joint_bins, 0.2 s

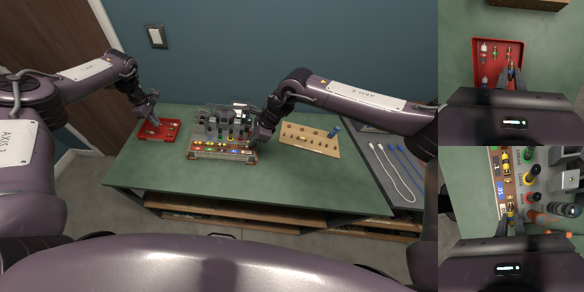R joints 94 34 -98 90 -70 11 59, 535 -85 120, 3 28 -96, 100 -3 3, 13. L joints 98 38 -117 47 -76 32 10, 611 366 108, 0 -22 -98, -100 1 0, 13. Torso joints 725. Base. Camera 131 9 607, 60 6 -80, 11 -99 0

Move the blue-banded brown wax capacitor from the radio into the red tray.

126 108 130 116 130 131 132 1 116 117 118 103 137 141 119 1 129 128 128 128
